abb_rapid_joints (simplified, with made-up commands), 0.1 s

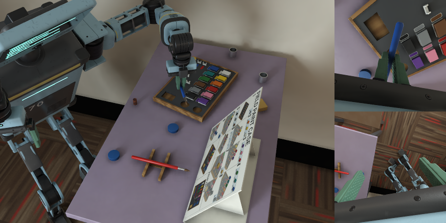R joints 155 44 -84 108 -56 109 -78, 404 -201 325, 0 0 -100, -52 -85 0, 110. L joints 103 96 -66 123 -85 95 -3, 354 471 103, 0 0 -100, 51 86 0, 10. Torso joints 357. Base. Camera 1124 -297 1060, -52 47 -71, 68 74 -1
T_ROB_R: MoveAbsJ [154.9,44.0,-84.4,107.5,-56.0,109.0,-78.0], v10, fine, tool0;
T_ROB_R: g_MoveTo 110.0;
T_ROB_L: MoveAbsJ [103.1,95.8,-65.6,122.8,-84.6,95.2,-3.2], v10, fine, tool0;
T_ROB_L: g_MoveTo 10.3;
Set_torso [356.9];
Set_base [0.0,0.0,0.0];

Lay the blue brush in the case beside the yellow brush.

T_ROB_R: MoveAbsJ [154.7,44.0,-84.5,107.6,-56.2,108.8,-78.0], v10, fine, tool0;
T_ROB_L: MoveAbsJ [108.0,102.0,-71.6,120.2,-84.2,94.5,-21.0], v300, fine, tool0;
T_ROB_L: g_MoveTo 0.3;
Set_torso [358.1];
